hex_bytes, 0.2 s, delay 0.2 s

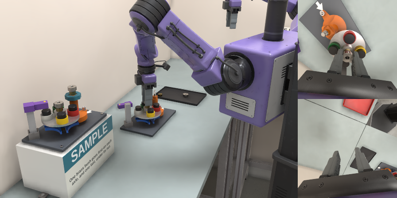R 396 328 1616, 0 100 0, 13 0 -99, 40. L -14 543 1204, 0 100 0, 31 0 -95, 25. Base. Camera 653, -1 41 91, 100 1 0

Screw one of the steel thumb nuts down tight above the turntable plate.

8008008008008008009348008008008037FCD4CD32800800800
